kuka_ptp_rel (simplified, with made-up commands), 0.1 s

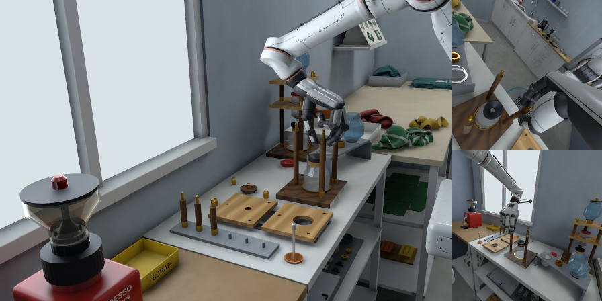R joints 4 25 92 -55 119 117, 517 -104 212, 1 0 -100, -93 -38 -1, 22, tips 21 45 177, 34 89 178, 9 88 178, -14 57 89, -30 55 82. Torso joints 531. Base. Camera 121 1099 593, 50 -81 -31, -86 -51 -5

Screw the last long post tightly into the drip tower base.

PTP_REL {A1 -1.75, A2 -3.00, A3 4.33, A4 -1.41, A5 -6.34, A6 -3.88}
GRIP(22.8)
SET_ring({ring_x 0.1, ring_y 0.0, ring_z 2.1})
